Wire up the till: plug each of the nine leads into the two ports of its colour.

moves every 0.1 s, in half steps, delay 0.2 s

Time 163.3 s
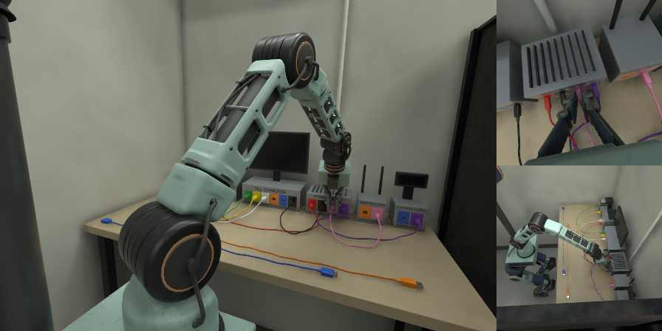C511 R580579463519587545592500461011e518478371

R498498501
R499498498
R498498496500498500500
hold
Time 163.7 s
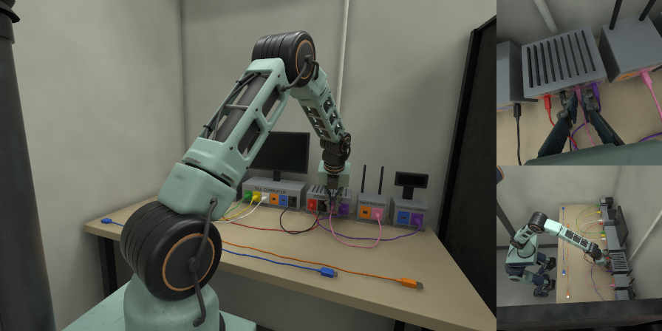C511 R580579463520586546592499461011e518477370

hold
R497498499501500502510
R498498501501500502508
R500498500500500500500
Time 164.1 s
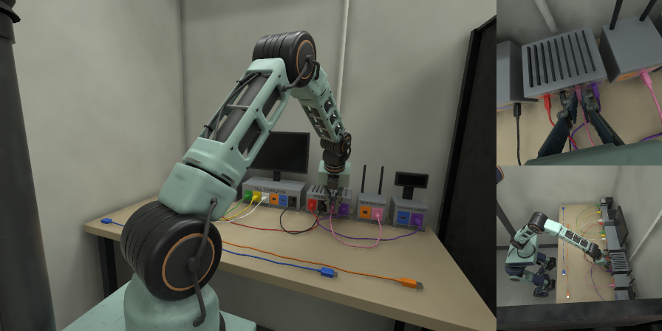C511 R580579463519587546592500462011e518477370

hold
hold
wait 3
R497488495
R497474488
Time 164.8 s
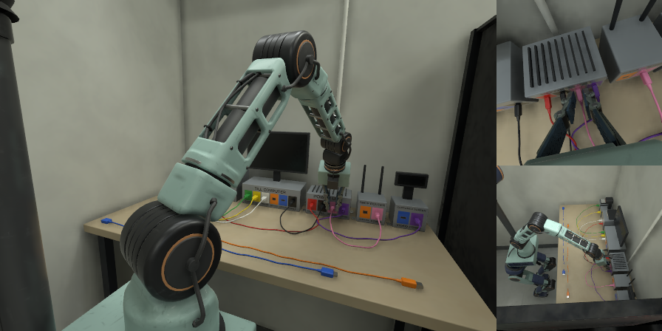C511 R580579463519587546592500462019e518477369

R496456469500508500500
R500450449500516500500
R505464427500528500500
R512486410498538501500
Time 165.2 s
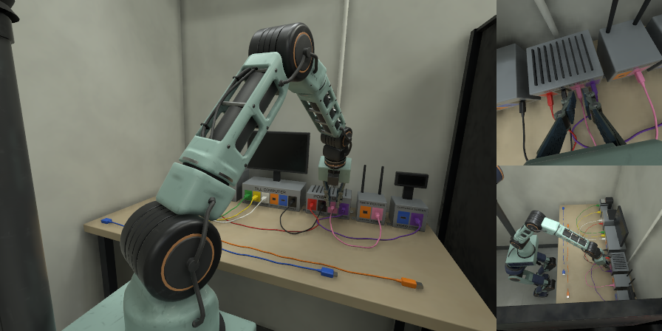C511 R579574460520587546592500460019e515474366

R514498409500542500500
R514498413500546500500
R513500416498548501500
R510500420498548501500
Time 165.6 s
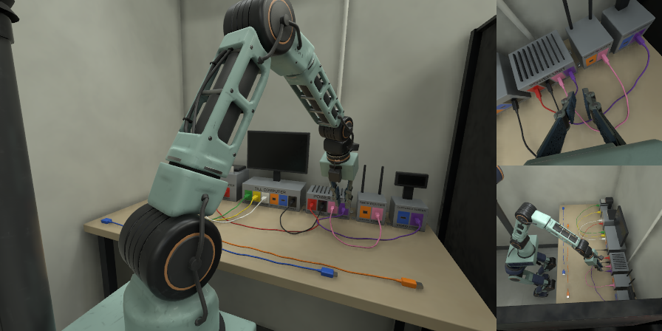C511 R581569442531586540579500438019e505466359

R511502421498550501500
R510502424499550498500
R508502425499550498500
R509500427498548501500
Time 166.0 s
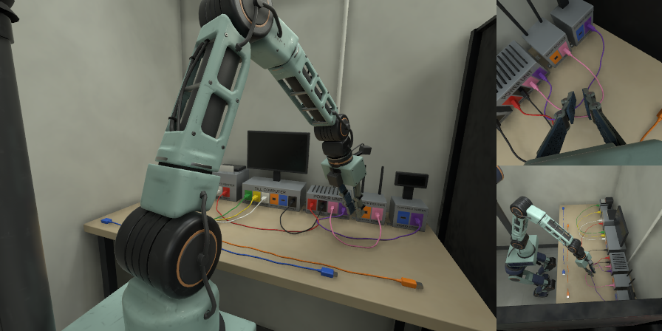C511 R583569424542587526552501414019e495463358

R510500424498550501500
R510502424498550501500
R511504421498548501500
R512506419499548498500
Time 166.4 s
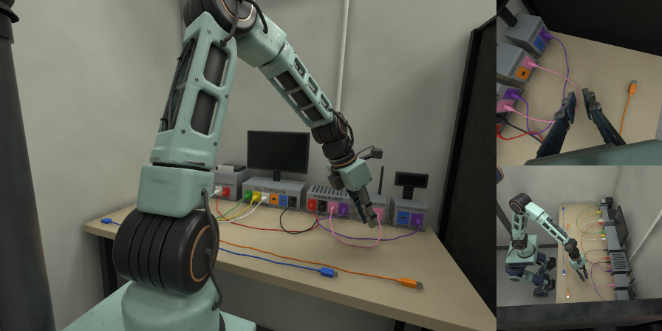C511 R585569408549587509517500402019e490462359

R513514416499546498500
R510520415498542501500
R510524424498534501500
R509524440500526500500
